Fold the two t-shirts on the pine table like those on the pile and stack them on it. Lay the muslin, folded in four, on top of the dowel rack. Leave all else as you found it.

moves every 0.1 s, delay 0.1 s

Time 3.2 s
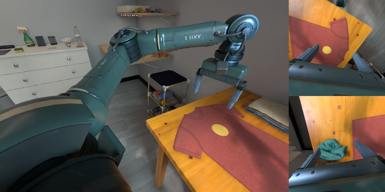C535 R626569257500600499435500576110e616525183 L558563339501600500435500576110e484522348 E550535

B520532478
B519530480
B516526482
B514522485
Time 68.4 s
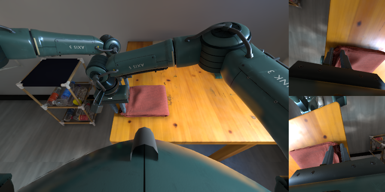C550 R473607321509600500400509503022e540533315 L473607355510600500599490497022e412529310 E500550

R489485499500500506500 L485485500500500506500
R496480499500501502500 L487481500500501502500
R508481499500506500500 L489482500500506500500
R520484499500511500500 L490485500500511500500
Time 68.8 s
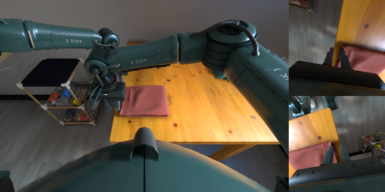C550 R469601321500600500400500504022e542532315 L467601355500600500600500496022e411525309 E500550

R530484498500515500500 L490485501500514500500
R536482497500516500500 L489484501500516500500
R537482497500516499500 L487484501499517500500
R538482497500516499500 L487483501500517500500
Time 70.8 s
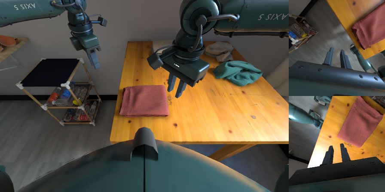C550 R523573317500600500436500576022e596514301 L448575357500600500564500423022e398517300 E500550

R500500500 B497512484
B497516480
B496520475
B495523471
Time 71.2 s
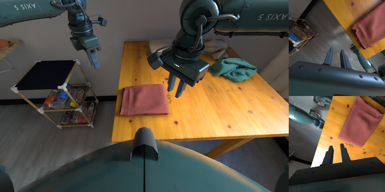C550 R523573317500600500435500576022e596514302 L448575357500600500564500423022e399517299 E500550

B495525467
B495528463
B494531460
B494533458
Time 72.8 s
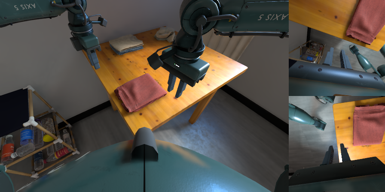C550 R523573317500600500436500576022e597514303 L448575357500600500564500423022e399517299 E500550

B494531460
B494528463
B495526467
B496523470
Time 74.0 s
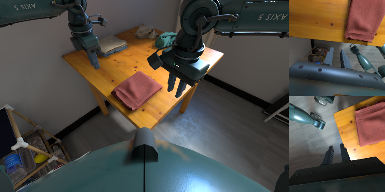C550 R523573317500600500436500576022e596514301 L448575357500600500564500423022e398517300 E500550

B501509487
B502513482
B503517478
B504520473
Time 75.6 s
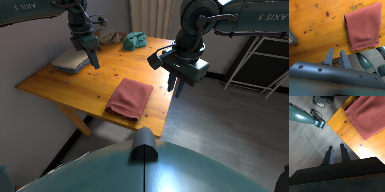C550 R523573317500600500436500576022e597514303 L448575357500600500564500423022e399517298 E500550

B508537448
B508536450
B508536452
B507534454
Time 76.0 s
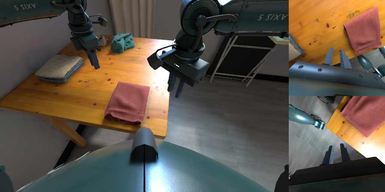C550 R523573317500600500436500576022e597514302 L448575357500600500564500423022e399517298 E500550

B507531457
B506529460
B505527463
B505524467
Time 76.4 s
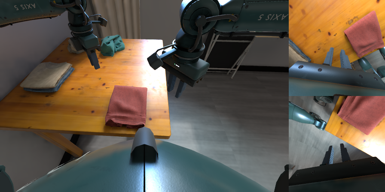C550 R523573317500600500436500576022e597514302 L448575357500600500564500423022e399517298 E500550

B504521471
B503518475
B503515480
B502511485
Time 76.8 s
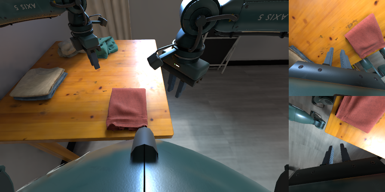C550 R523573317500600500436500576022e596514302 L448575357500600500564500423022e399517299 E500550

B501507490
B501504495
hold
hold
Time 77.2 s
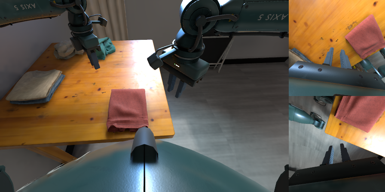C550 R523573317500600500436500576022e596514301 L448575357500600500564500423022e398517300 E500550

hold
L502501499500501500526
L511506497499506499500
L521512495497512499500
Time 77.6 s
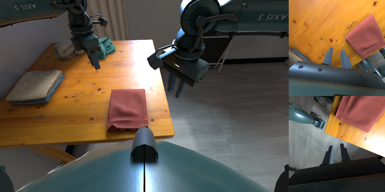C550 R523573317500600500436500576022e596514301 L448576356500600500563500422030e398517300 E500550

L526515494497515499500
L527515494497516499500
L527514494497516499500
L527514494496515498500
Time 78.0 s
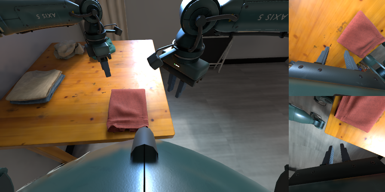C550 R523573317500600500436500576022e596514301 L460582354501600495544495410048e404520304 E500550

L526515494496515498500
L525515494497515498500
L524514494497515499500
L522513494497515499500
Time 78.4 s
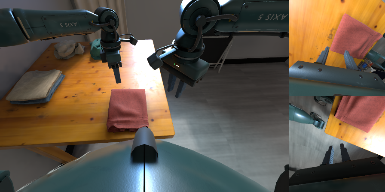C550 R523573317500600500436500576022e596514301 L471588351502599490523489403048e412524309 E500550

L520514495498512499500
L515516497499507499500
L509520498499504499500
L503523499
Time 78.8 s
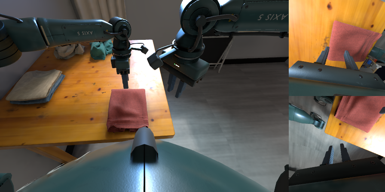C550 R523573317500600500435500576022e596514301 L479595350501599486507486401048e418528312 E500550

L500515500
L500505500
hold
hold
L500508503
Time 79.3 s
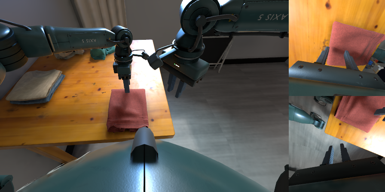C550 R523573317500600500435500576022e596514301 L479600349501599486506486401048e419532313 E500550

L500516505
L500519504
L500516503
L500512502
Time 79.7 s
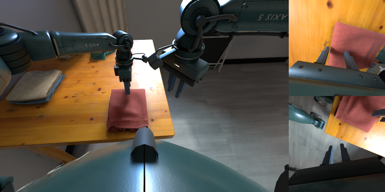C550 R523573317500600500436500576022e596514301 L479606351501599486506486401048e421535313 E500550

L500510500
L500509500e501502501
L501509500e502501501
hold
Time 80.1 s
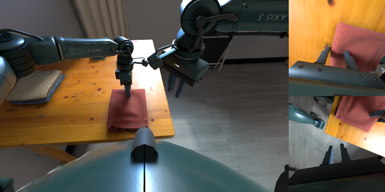C550 R523573317500600500436500576022e596514301 L479611351501599486506486401048e422537313 E500550

L500502500
hold
hold
L500501498500500500494
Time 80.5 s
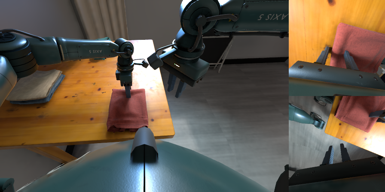C550 R523573317500600500436500576022e596514301 L479612351501599486506486401048e422537314 E500550

L500501497
L500501497500499500494
L500501497
L500502497501500500494
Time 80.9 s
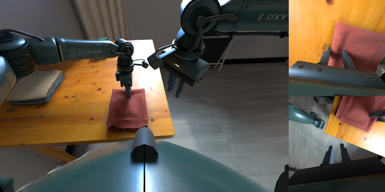C550 R523573317500600500436500576022e596514301 L479611350501599486507486401037e421537313 E500550

L500502497
L500502497500500500494
L500502497
L500502497500500500494
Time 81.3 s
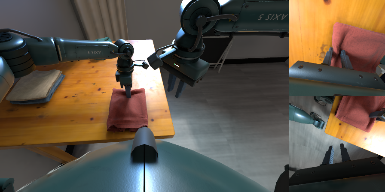C550 R523573317500600500436500576022e596514301 L479611349501599486507486401026e421536313 E500550

L500502496
L500503496500500500494
L500503496
L499503498500500500494
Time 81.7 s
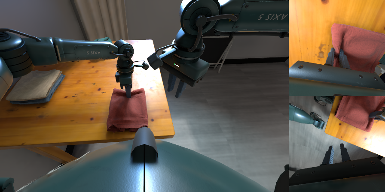C550 R523573317500600500436500576022e596514301 L479611347501599486507486401016e420536313 E500550

hold
L500503499500500500497
hold
L500503499500500500497
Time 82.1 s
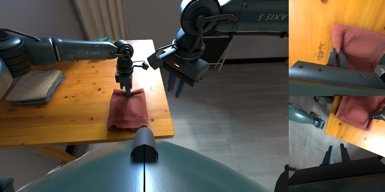C550 R523573317500600500436500576022e596514301 L479611347501599486506486401009e420536313 E500550

hold
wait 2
L500503499500500501497
L500503499500500501504
L500503499500500500500
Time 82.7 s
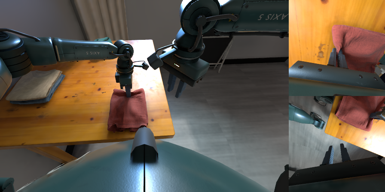C550 R523573317500600500436500576022e596514301 L479611347501599486507486401007e420536313 E500550

hold
hold
hold
L500493496502500500500
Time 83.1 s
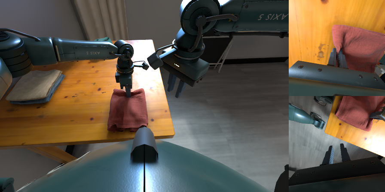C550 R523573317500600500436500576022e596514301 L479611347501599486507486401007e420536313 E500550

L500483493503500500500
L500477493504500501500
L500476494504500501500
L500476494504500500500
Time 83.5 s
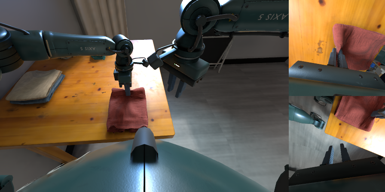C550 R523573317500600500435500576022e596514301 L479604345500600491507491401007e417532312 E500550

L499476493504500500500
L499475493504500500500
L499473492505500501500
L498472492505500501500
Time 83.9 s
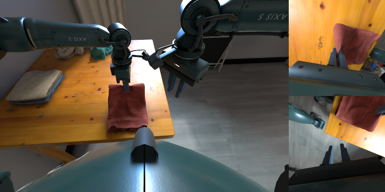C550 R523573317500600500436500576022e596514301 L479593342501600497507497400007e413526310 E500550

L498471492505500500500e492479492
L497470491505500500500
L496470491505500501500
L494470494504500501500
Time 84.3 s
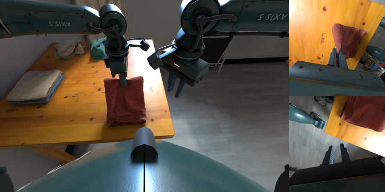C550 R523573317500600500436500576022e596514301 L478581338500600505507505400007e410517307 E500550

L491470497504500500500
L486470499505500500500
L483471502505500501500
L479472506505500501500
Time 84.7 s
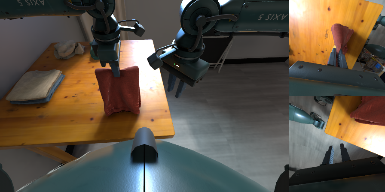C550 R523573317500600500436500576022e596514301 L474567337499599512507512401007e405511302 E500550

L477473508505500500500
L475475509505500500500
L474477510505500501500
L472480512504500501500
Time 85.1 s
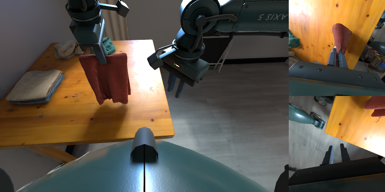C550 R523573317500600500436500576022e596514301 L463556340499598519506519402007e398508296 E500550

L470484513504499501500e485498486
L468487514504499500500e484500485
L467489515504500500500e483503485
L466492515505500500500
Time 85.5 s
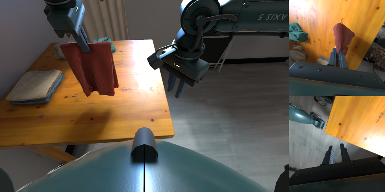C550 R523573317500600500436500576022e596514301 L450549346499597525507525403007e391507290 E500550

L466494515505499500500
L465495515505499501500
L465496516505499501500
L465497516504499500500
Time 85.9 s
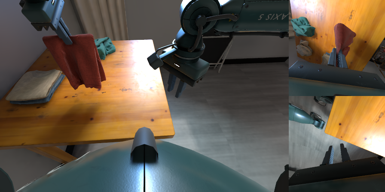C550 R523573317500600500436500576022e596514301 L435546352498595532508532405007e384510284 E500550

L464497516504499500500
L465497516504500500500
L465497516504500500500e492504490
L465498516505499500500
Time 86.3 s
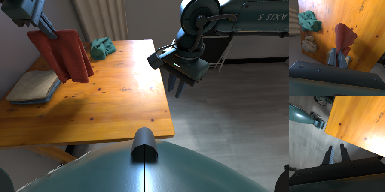C550 R523573317500600500436500576022e596514301 L419545359498593537508537407007e380514280 E500550

L465498515505499500500
L465498516505500500500
L465498516505499500500
L467499515505499501500
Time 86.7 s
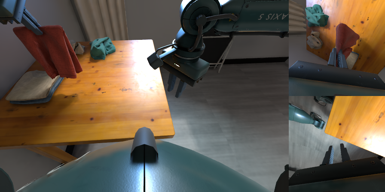C550 R523573317500600500436500576022e596514301 L404544366498590543509543410007e377516276 E500550

L468499515504500501500
L471500513503500500500
L474500512
L475500512502500500500
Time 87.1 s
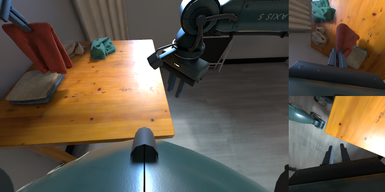C550 R523573317500600500436500576022e596514301 L390544372497588547509547412007e376518276 E500550

L476500512
L476501512502500500500
L476501512
L476501512502499500500e504499505
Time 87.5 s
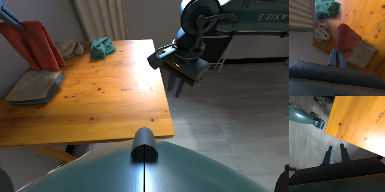C550 R523573317500600500436500576022e596514301 L378545378497587549509549413007e377519279 E500550

L476502512e505499506
L476502512502500500500e506500507
L476502512502500501500
L476502512502500501500
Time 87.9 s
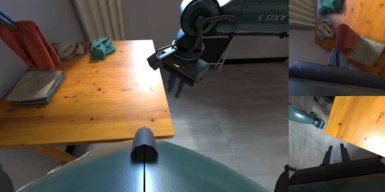C550 R523573317500600500436500576022e596514301 L369546382497586551510551415007e379519282 E500550

L478502512502500500500
L485501507
hold
hold
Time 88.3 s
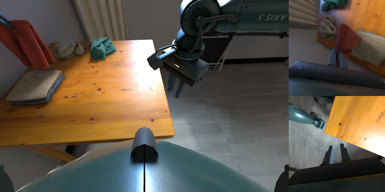C550 R523573317500600500435500576022e596514301 L361546386497585552510553415007e384519287 E500550

L500500500
hold
L500500500501500500500
hold
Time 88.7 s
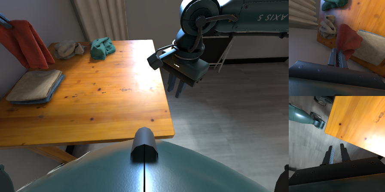C550 R523573317500600500436500576022e596514301 L361546386496585553509553416007e383519287 E500550

E512497
E538489
E571479
E600470
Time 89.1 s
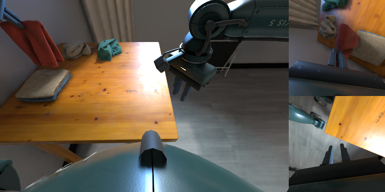C548 R530573314500600500442500582022e601515292 L374547396501585553502553415007e388520296 E505549

E616465
E613466
E591473
E557483
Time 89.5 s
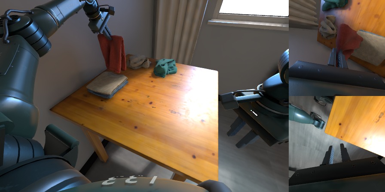C540 R563576290500600500485500599022e617517238 L461549433525585547464553423007e428522337 E532540

hold
hold
hold
hold
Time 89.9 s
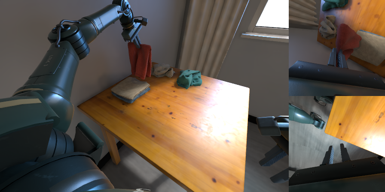C538 R571577280500600500499500600022e617518220 L490550436531585543453553429007e444523346 E540538

hold
hold
hold
hold
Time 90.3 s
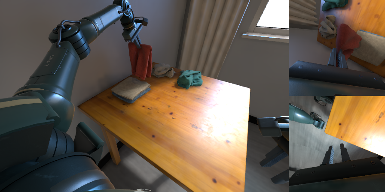C538 R571577279500600500500500600022e617518220 L491550436531585543453553429007e444523346 E540538

hold
hold
hold
hold
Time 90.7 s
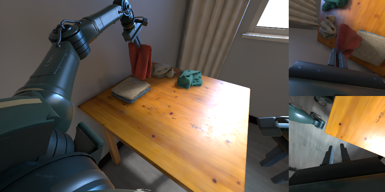C538 R571577279500600500500500600022e617518220 L491550436531585543453553429007e444523346 E540538

hold
hold
hold
hold
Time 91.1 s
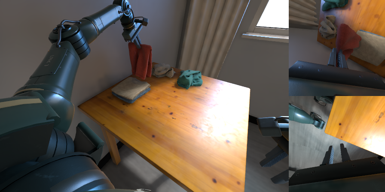C538 R571577279500600500500500600022e617518220 L491550436531585543453553429007e444523346 E540538

hold
hold
hold
L504505506501500499500
L507511511502500498500
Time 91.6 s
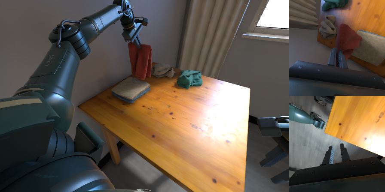C538 R571577279500600500500500600022e617518220 L491550436531585543453553429007e444523346 E540538

L508514513503500498500
L505514510504500498500
L499513501504500498500
L492514491503500498500
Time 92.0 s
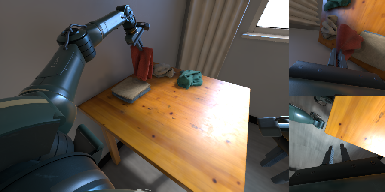C538 R571577279500600500500500600022e617518220 L493556441533582546455557431007e447526347 E540538

L488514485502500498500
L488514484502500498500
L488514484503500498500
L487516483503500498500
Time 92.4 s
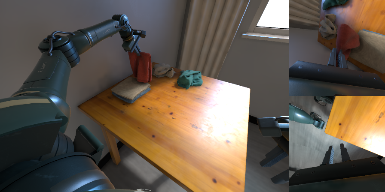C538 R571577279500600500500500600022e617518220 L489562436535579549456561434007e433530344 E540538

L486516482503500497500
L487516482503500497500
L487516482503500498500
L487517482503500498500
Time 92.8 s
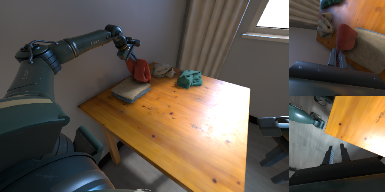C538 R571577279500600500500500600022e617518220 L484569428538576553459565437007e419535338 E540538

L487517482503500498500
L488516483503500497500
L488516483503500497500
L487516483503500498500
